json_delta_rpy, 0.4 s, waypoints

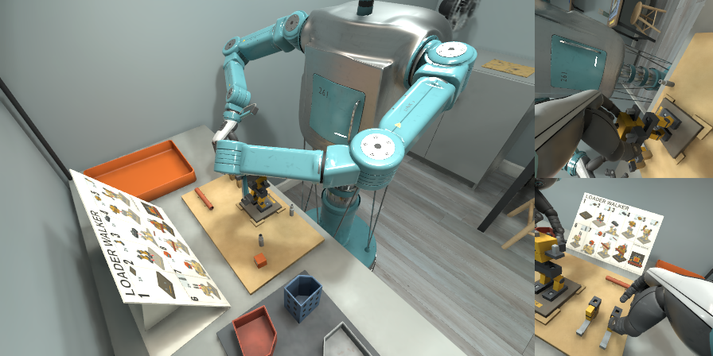R 421 -181 892, 5 44 -90, 100 -1 5, 20, tips 15 22 124, 15 71 126, 7 44 74. L 439 2 949, -1 -50 -87, 100 -1 0, 31, tips 15 -16 124, 14 -78 125, 7 -45 62. Base. Camera 736 489 1465, -42 -61 -67, -80 60 -4

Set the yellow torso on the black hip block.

{"right": {"position": {"x": 0.0, "y": 0.1, "z": 0.2}, "thumb": {"thumb_x": 0.1, "thumb_y": -0.2, "thumb_z": 0.0}, "index": {"index_x": -0.1, "index_y": -0.3, "index_z": 0.0}, "middle": {"middle_x": -0.8, "middle_y": -0.5, "middle_z": -0.3}}, "left": {"position": {"x": 1.2, "y": 0.2, "z": -6.7}, "rotation": {"roll": -0.2, "pitch": -1.4, "yaw": -0.5}, "grip": 0.17, "thumb": {"thumb_x": -1.0, "thumb_y": -16.0, "thumb_z": -3.0}, "index": {"index_x": 3.0, "index_y": 17.0, "index_z": -3.0}, "middle": {"middle_x": 0.0, "middle_y": 0.0, "middle_z": -0.1}}, "base": {"forward": 0.0, "left": -0.1, "turn_left": 0.0}}
